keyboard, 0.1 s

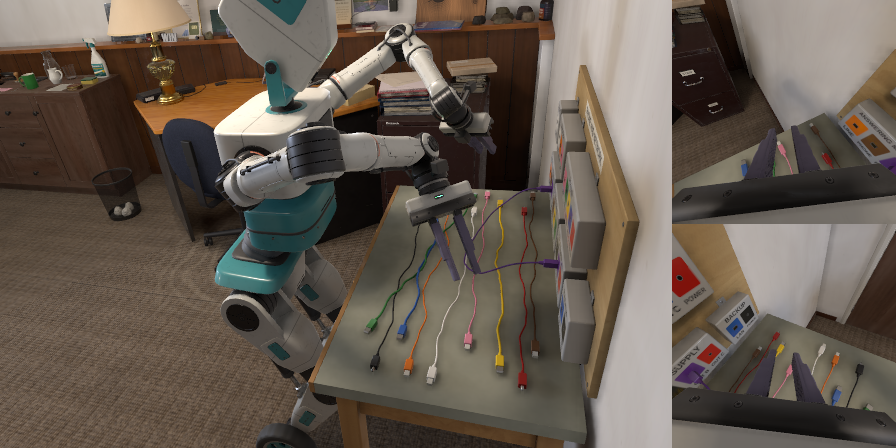R 185 605 776, 23 72 -65, -97 21 -11, 30. L 365 603 1331, 52 73 45, 76 -16 -63, 28. Base. Camera 769, -6 52 85, 99 11 0

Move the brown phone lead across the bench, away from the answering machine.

R> d10 f12 s6 e2 l1 L> d11 f12 w1 k1 q2
